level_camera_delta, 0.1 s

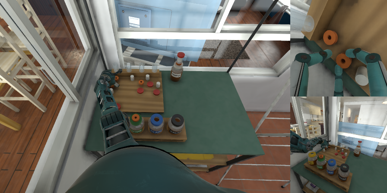R -226 718 614, -2 87 49, 4 49 -87, 37, tips 0 -26 152, 24 14 152, -24 14 152. Base. Head -8 55. Camera 761, 0 82 57, 100 0 0

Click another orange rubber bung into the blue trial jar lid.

R500500500500500500481t500504499i491495497m509495497 B500500500 E501500
